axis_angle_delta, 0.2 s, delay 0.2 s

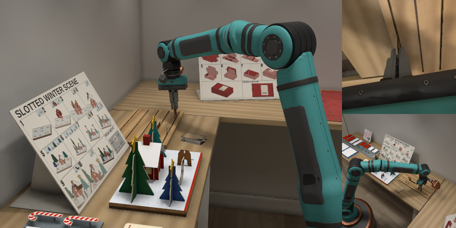R 719 -379 74, -8 -2 -100, 97 24 -8, 3. Base. Camera 104 933 548, 41 -85 -33, -90 -43 0

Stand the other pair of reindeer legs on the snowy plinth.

position: -3.6 6.0 3.6; rotation: -0.01 -0.02 -1.00 16.4; gripper: 0.0
base: 0.0 0.0 0.0
